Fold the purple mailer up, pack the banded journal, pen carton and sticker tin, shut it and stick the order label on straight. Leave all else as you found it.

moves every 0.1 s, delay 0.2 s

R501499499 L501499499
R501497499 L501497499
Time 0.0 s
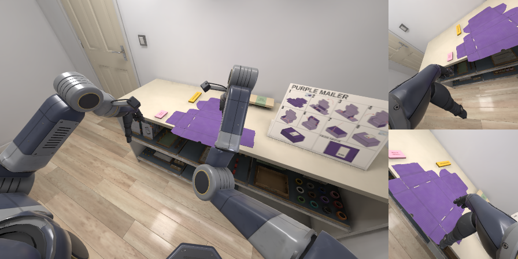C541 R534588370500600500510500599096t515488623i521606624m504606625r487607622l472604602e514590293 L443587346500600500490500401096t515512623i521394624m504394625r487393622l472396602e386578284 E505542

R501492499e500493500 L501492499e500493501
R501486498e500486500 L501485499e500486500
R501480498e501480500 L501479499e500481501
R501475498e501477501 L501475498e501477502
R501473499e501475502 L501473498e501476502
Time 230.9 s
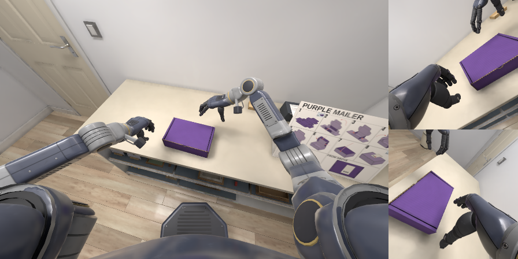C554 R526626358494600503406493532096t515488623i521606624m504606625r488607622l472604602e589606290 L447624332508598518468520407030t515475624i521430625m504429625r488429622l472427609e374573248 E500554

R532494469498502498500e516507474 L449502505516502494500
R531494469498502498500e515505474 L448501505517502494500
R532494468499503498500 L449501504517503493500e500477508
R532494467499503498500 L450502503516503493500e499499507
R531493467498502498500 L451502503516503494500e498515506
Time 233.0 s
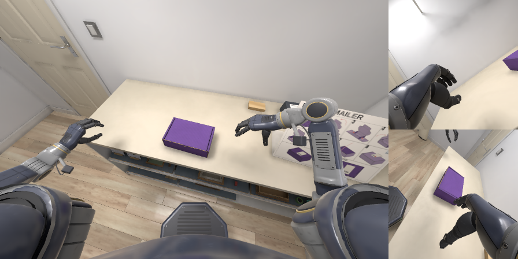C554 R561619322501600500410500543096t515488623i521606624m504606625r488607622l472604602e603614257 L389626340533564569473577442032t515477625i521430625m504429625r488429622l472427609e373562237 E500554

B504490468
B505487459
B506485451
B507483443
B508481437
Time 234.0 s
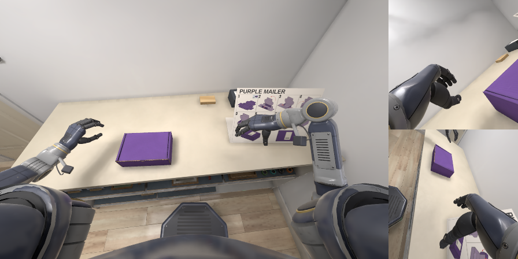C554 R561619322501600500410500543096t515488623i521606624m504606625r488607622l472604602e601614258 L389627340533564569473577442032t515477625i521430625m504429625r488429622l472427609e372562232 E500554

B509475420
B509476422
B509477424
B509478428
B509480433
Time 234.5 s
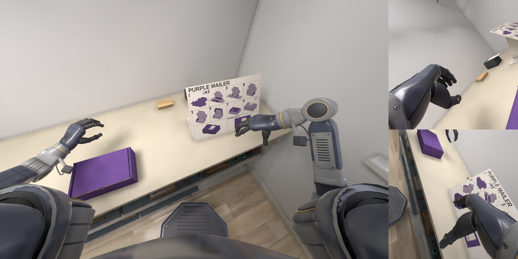C554 R561619322500600500410500543096t515488623i521606624m504606625r488607622l472604602e601614258 L389626340533564569472576442032t515477625i521430625m504429625r488429622l472427609e371562232 E500554

B508481438
L500499499 B507483444
B506485452
B505488460
B504491469
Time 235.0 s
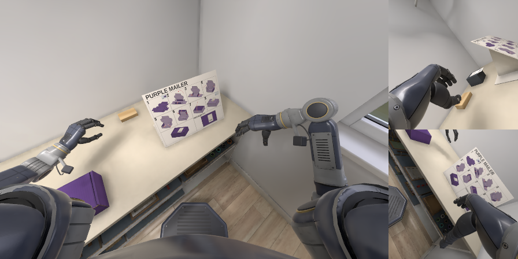C554 R561619322500600500410500543096t515488623i521606624m504606625r488607622l472604602e601614257 L389626340533564569472576442032t515477625i521430625m504429625r488429622l472427609e372562234 E500554

B503494478
B502496488
hold
hold
hold
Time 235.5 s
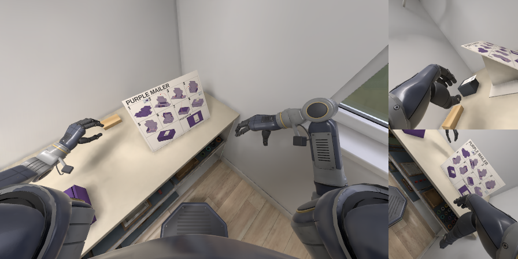C554 R561619322500600500410500543096t515488623i521606624m504606625r488607622l472604602e603614256 L389626340533564569472576442032t515477625i521430625m504429625r488429622l472427609e373562236 E500554

hold
hold
hold
L507505517502500499500
L512511534504500498500
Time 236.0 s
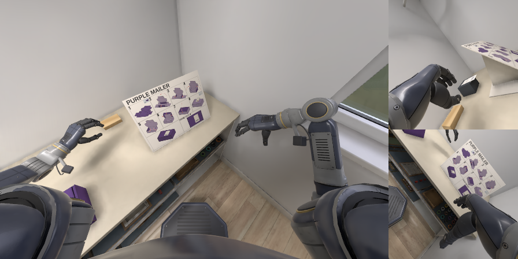C554 R561619322500600500410500543096t515488623i521606624m504606625r488607622l472604602e603614256 L389626340533564569473577442032t515477625i521430625m504429625r488429622l472427609e373562237 E500554

L514513542504500498500
L514513541504499499500e506535528
L514513540505499499500
L514512539505499498500
L516512537504500498500
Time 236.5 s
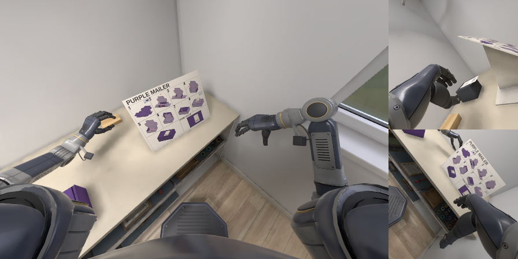C554 R561619322501600500410500543096t515488623i521606624m504606625r488607622l472604602e603614256 L395633359535559573475581447032t515477625i521430625m504429625r488429622l472427609e374575249 E500554

L518512534503500499500
L520512530
L522512527501499500500
L524511524501499500500
L523510520
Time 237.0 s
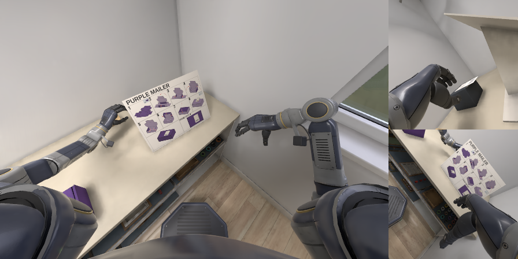C554 R561618322501600500410500543096t515488623i521606624m504606625r488607622l472604602e603614256 L405640379536554576477584451032t515477625i521430625m504429625r488429622l472427609e382588266 E500554

L514506512e510505515
hold
L500499499
hold
L501499500
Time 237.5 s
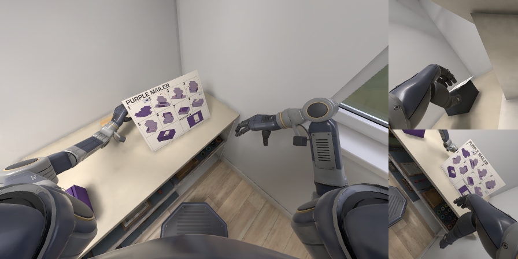C554 R561618322500600500410500543096t515488623i521606624m504606625r488607622l472604602e603614256 L413643386536553577477585452032t515477625i521430625m504429625r488429622l472427609e388593275 E500554

L507501506
L513502512
L516502514
L515502514
L513501512
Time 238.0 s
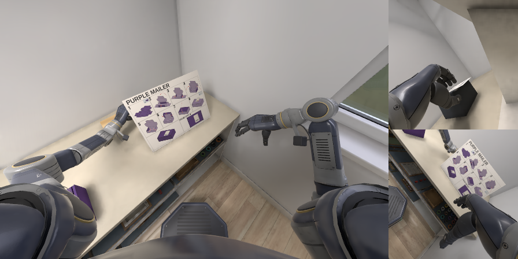C554 R561618322500600500410500543096t515488623i521606624m504606625r488607622l472604602e603614256 L416644390536553577477585452032t515477625i521430625m504429625r488429622l472427609e390594278 E500554

L512500510
L511500509
L511500509
L507499505
hold
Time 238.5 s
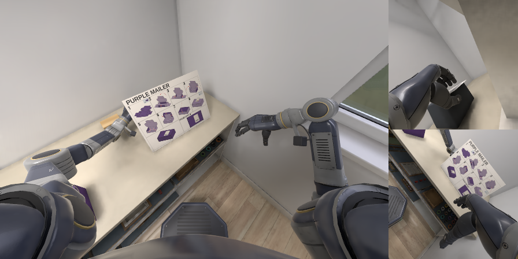C554 R561618322500600500410500543096t515488623i521606624m504606625r488607622l472604602e603614256 L423645397536553577477585452032t515477625i521430625m504429625r488429622l472427609e396596284 E500554

hold
Lt500494500i500504500m500503501r500504500l500505500
Li500505500m500504501r500505500
Lt500493499i500505500m500504500r500505500l500505500
Lt500494500i500505500m500506500r500505500l500505500
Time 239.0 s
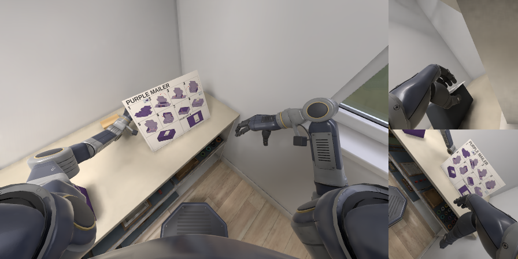C554 R561618322500600500410500543096t515488623i521606624m504606625r488607622l472604602e603614256 L424645397536553577477585452028t515475625i521431625m504431625r488431622l472429609e397596285 E500554

Lt500495500i500505500m500506500r500505500l500505500
Li500505500m500505500r500505500l500505500
Lt500495500i500505500m500506500r500505500l500505500
Lt500495500i500505500m500506500r500505500l500505500
Lt500495500i500505500m500506500r500505500l500505500
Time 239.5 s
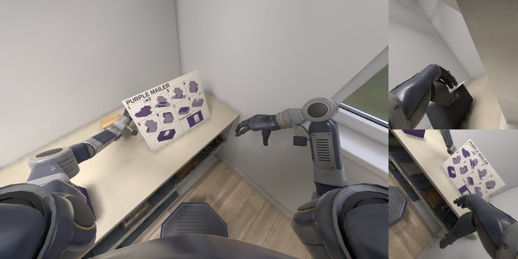C554 R561618322500600500410500543096t515488623i521606624m504606625r488607622l472604602e603614256 L424645397536553577477585452013t515467625i521439625m504439626r488439622l472437609e397596285 E500554

Lt500495500i500506500m500506500r500505500l500505500
Lt500495500i500506500m500501500r500505500l500505500
Lt500497500i500504500m500502499r500507500l500506500
Lt501491497i499504498m500503498r500502499
Lt501490495i499504497m500504498r501504498
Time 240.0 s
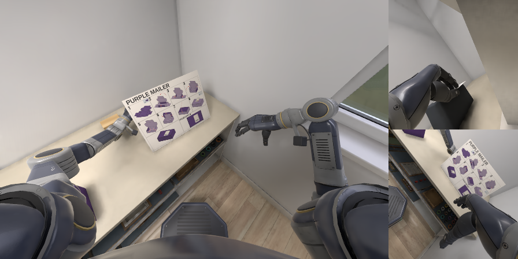C554 R561618322500600500410500543096t515488623i521606624m504606625r488607622l472604602e603614256 L424645397536553577477585452001t515461625i521445626m504444626r487445622l472445609e397596285 E500554

Lt501486495i499507497m500505499r501504498l501504500
Li500509497r501503499
L500501499t501486495m500506498
Lt501485495i500509497r500503499
Lt501484494i499510497
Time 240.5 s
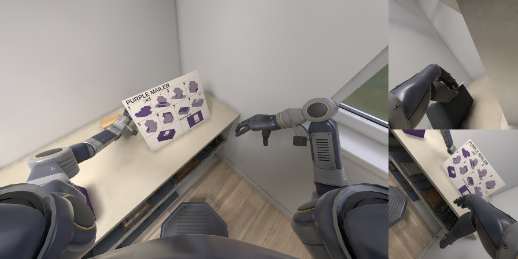C554 R561618322500600500410500543096t515488623i521606624m504606625r488607622l472604602e603614256 L424644398536553577477585452000t515460624i521446626m504446626r488446622l473451609e397596285 E500554

L500501499t502482493i499510496
L500497500t502481493i499511496m501506498r501504498
L499493500
L499489500t502479491i498511495m501506497
L498489500i498513494
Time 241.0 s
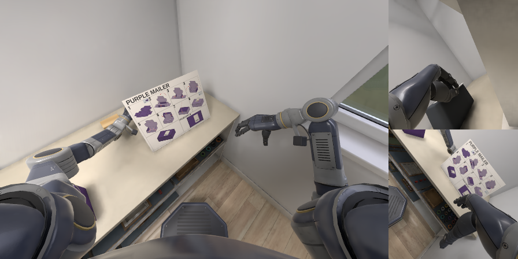C554 R561618322500600500410500543096t515488623i521606624m504606625r488607622l472604602e603614256 L424643398536553577477585452000t516459624i522447626m504447626r487447622l473451609e396596285 E500554

L497487500
L497486500t502482492i499514494m500507496r500501500
L496484500e494489501
L496482500
L496482500
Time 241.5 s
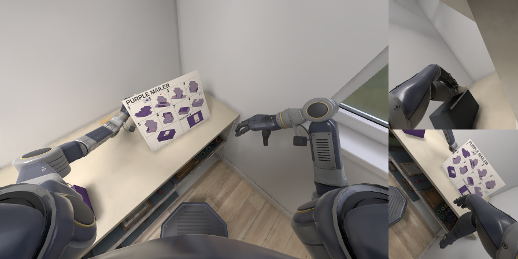C554 R561618322500600500410500543096t515488623i521606624m504606625r488607622l472604602e603614256 L423637398536553577477585452000t515456623i521447626m504446626r488450621l473451609e393593283 E500554

L496483500
L497489500
hold
hold
hold
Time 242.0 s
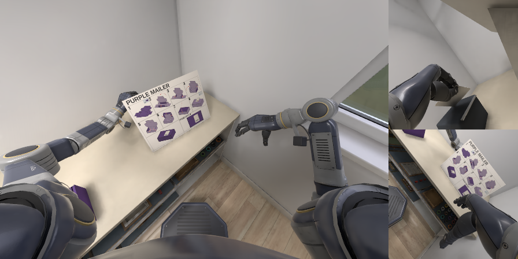C554 R561619322500600500410500543096t515488623i521606624m504606625r488607622l472604602e603614256 L421630399536553577477585452000t515456623i521446626m504447625r488450621l473451609e390587282 E500554

hold
L495494493
L489490488
L485488484
L485488482
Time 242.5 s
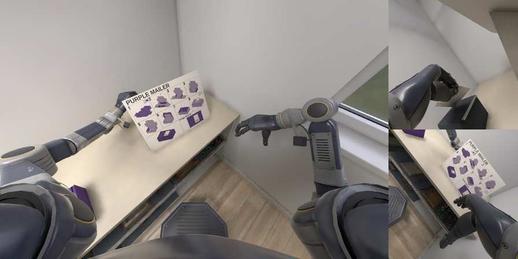C554 R561619322500600500410500543096t515488623i521606624m504606625r488607622l472604602e603614256 L419629397536553577477585452000t515456623i521446626m504447625r488450621l473451609e389587281 E500554

L483488478
L480488475e486486480
L479488472e486484478
L480488470
L481489468
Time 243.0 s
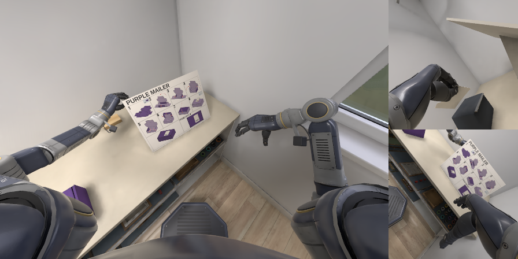C554 R561619322500600500410500543096t515488623i521606624m504606625r488607622l472604602e603614256 L409623386535553577477585452000t515456623i521446626m504447625r488450621l473451609e381581271 E500554

L482491467
L483492465
L485494462t502483493m501507497r500501500
L486494461e495487470
L488495463e497487473
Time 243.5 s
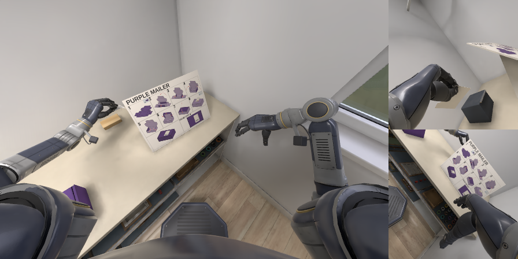C554 R561618322500600500410500543096t515488623i521606624m504606625r488607622l472604602e603614256 L399618368535553577477585452000t515456623i521446626m504447625r488450621l473451609e375574254 E500554

L493496477e499493484
L498499493e500498496
L500500500e500500502
Le500500501
hold
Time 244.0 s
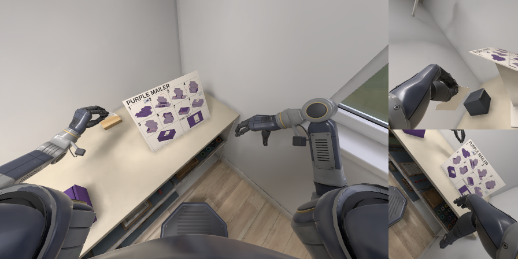C554 R561619322501600500410500543096t515488623i521606624m504606625r488607622l472604602e603614256 L395617356536553577477585452000t515456624i521447626m504447626r488450621l473451609e373570243 E500554

hold
hold
B496504504
B490511512
B483520520
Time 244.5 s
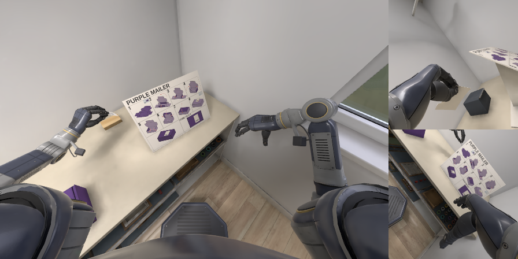C554 R561619322500600500410500543096t515488623i521606624m504606625r488607622l472604602e603614256 L394617356536553577477585452000t515456624i521447626m504447626r488450621l473451609e373570243 E500554

B476527527
B469533534
B464538540
B460543544
B457546547
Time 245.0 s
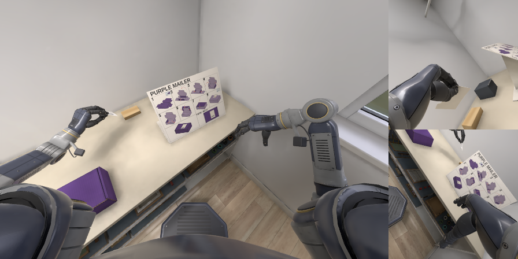C554 R561619321500600500410500543096t515488623i521606624m504606625r488607622l472604602e605614255 L394617356536553577477585452000t515456624i521447626m504447626r488450621l473451609e376570246 E500554

B455547550
B455547551
B455547550
B457545547
B461542544
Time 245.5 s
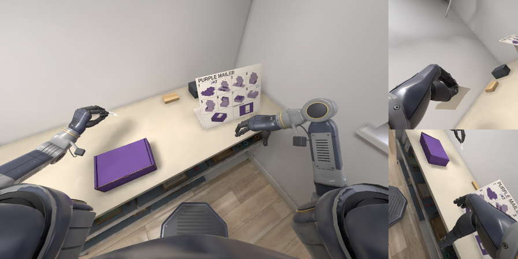C554 R561619322501600500410500543096t515488623i521606624m504606625r488607622l472604602e607614256 L395617356536553577477585452000t515456624i521447626m504447626r488450621l473451609e377570247 E500554

B465537539
B470532533
B477525526
Lt502484493i499515493m500508496r500501499 B484518519
B491511511
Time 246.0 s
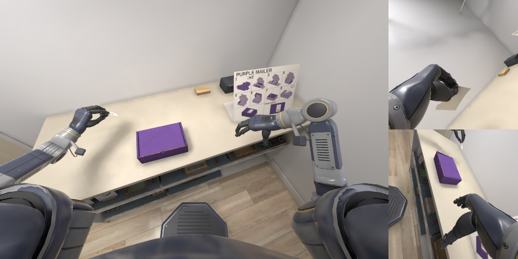C554 R562619323501600500410501543096t515488623i521606624m504606625r488607622l472604602e606614257 L395617357536553577477585452000t515456624i521447626m504447626r488450621l473451609e376570246 E500554

hold
hold
hold
hold
hold
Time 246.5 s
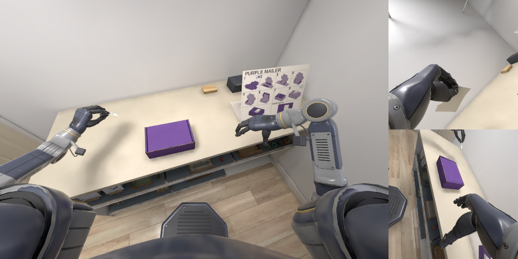C554 R561619322500600500410500543096t515488623i521606624m504606625r488607622l472604602e603614256 L395617356536553577477585452000t515457624i521447625m504447626r488451620l473451609e373570243 E500554

hold
hold
hold
hold
Rt511507502i501504498m500502500
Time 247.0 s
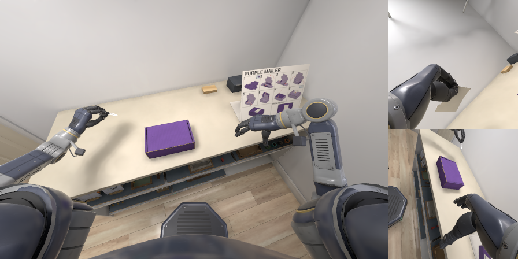C554 R561619322501600500410500543096t515488623i521606624m504606625r488607622l472604602e603614256 L395617356536553577477585452000t515457624i521447625m504447626r488451620l473451609e373570243 E500554

Rt543533499i502512495m500512498r499505498l499501499
Rt560563483i504528483m500525494r498515494l496506496
Rt547586463i505536474m500535486r496530483l492514489
Rt502588451i504524481m500530484l490516487
Rm500521484r497521484l491513488
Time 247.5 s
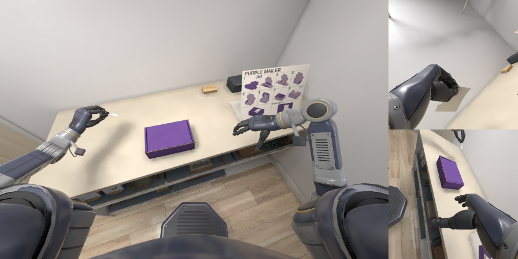C554 R561619322501600500410500543080t567529617i524624615m504625622r486617618l471605602e603614256 L394617356536553577477585452000t515457624i521447625m504447626r488451620l473451609e373570243 E500554

Rt477529484i501503496r498511489
Ri500503496m500506494l498503496
R500500499t495502500l499502497 L502499498
R493501509501496500500l499502497 L516499496500502497500
R484504521502491499500t499501499l499503497 L534499493499505494500
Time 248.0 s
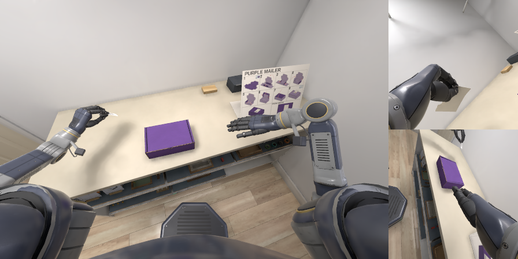C554 R561619322500600500410500543030t557603575i527643598m504653603r483644598l461620589e603614256 L395617356536553577477585452000t515457624i521447625m504447626r488451620l473451609e373570243 E500554

R479505528502489499500 L544499492499507492500
R479505529503489499500 L546499492499508492500e501506502
R479505529503489500500l500502497 L546499491499508492500e501507504
R479505528503489500500 L546499490500508492500e502510505
R479505528503488499500l500501499 L546499491500507492500e502511505
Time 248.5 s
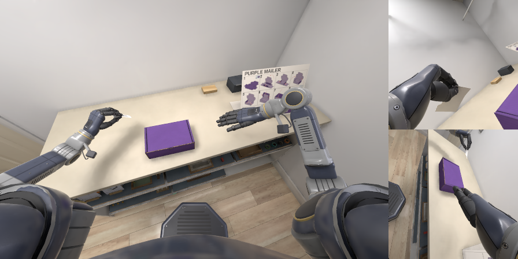C554 R552621335502600504404501527030t556604574i526643597m504654602r482644597l460622586e602610268 L415616352550549571483586453000t515457624i521447625m504447626r488451620l473451609e374573242 E500554

R479505528503488499500 L546498491499507492500
R479505528503489500500l500499501 L545499491499508491500
R479505528503489500500l500500499 L545499491499508491500
R479505528503489499500l500500499 L546499491499507492500
R479505528504489499500l500500499 L545499491499507492500e507518514
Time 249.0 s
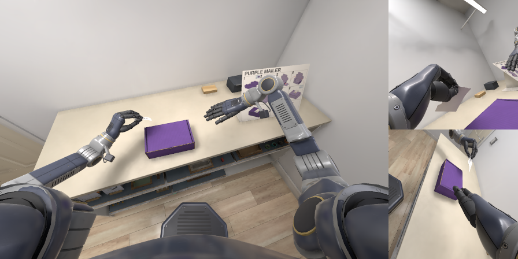C554 R540624352502600508400501505029t556604574i526643597m504654602r482644597l460623585e597603285 L440616347567541562490588453000t515457624i521447625m504447626r488451620l473451609e375579244 E500554

R478505526503490500500l500500501 L543500492500507492500e507517516
R477506524503491500500 L539501493500506493500
R476508521503492499500 L532504494500504493500t501484494
R474509516502494499500l500499500 L524506494500502494500
R471510510501496500500e477493513 L515509495500500495500
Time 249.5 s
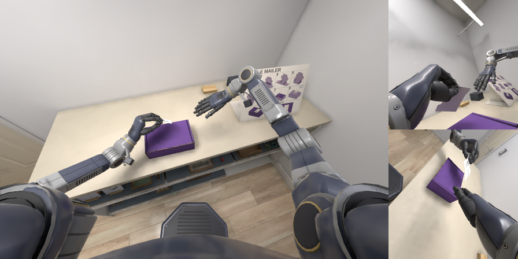C554 R527628367501599513401503486029t556604574i526643597m504654602r482644597l460624585e586595300 L464616343579531553497588453000t515457624i521447625m504447626r488451620l473451609e379590251 E500554

R469512505e479496510 L508511497500498495500
R467514503l500499501e478499508 L504512498500497495500
R468514502l500499501 L501513499500496495500
R479509500l500502497 L500509499
R493503499
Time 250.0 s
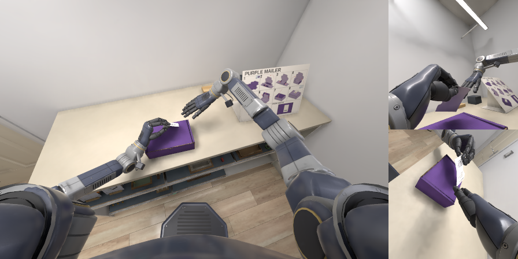C554 R510635372501599514402504481029t556604574i526643597m504654602r482644597l461620589e573592307 L470621342581522555508588453000t515457624i521447625m504447626r488451620l473451609e385600251 E500554

Rl499504495
hold
hold
hold
R490498500504493501500 L500500500498498498500
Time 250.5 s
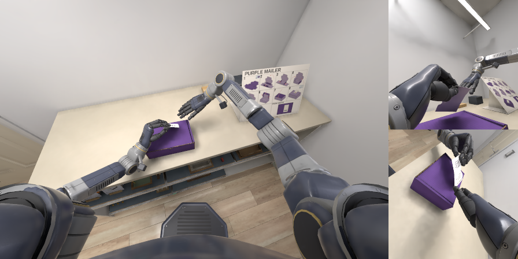C554 R507637372501599514402503481029t556604574i526643597m504654602r482644597l461621588e569592308 L470623342580521556510588453000t515457624i521447625m504447626r488451620l473451609e387603251 E500554

R480497502508487503500 L500501501497497497500
R476498502508486503500 L500502501496497497500
R478501500506488502500 L500502501496498497500
R479505496504493501500 L501503500498498497500
R482508493 L501504500499498498500
